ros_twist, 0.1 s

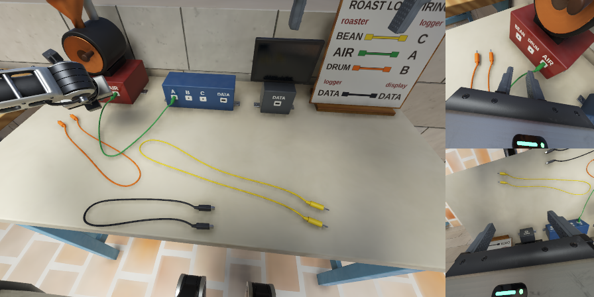R 386 -116 348, 0 0 -100, 0 100 0, 110. L 550 445 84, 58 50 -64, 65 -76 0, 28. Base. Head 5 50. Camera 117 7 414, 64 6 -77, 10 -100 0

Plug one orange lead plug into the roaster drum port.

right_twist: {linear: {x: 0.000, y: 0.000, z: 0.000}, angular: {x: 0.00, y: 0.00, z: 0.00}}
right_gripper: {position: 0.110}
left_twist: {linear: {x: -0.031, y: 0.192, z: -0.033}, angular: {x: 0.00, y: 0.01, z: 0.68}}
left_gripper: {position: 0.028}
cmd_vel: {linear: {x: 0.000, y: 0.000}, angular: {z: 0.00}}
head: {pan: 0.00, tilt: 0.00}
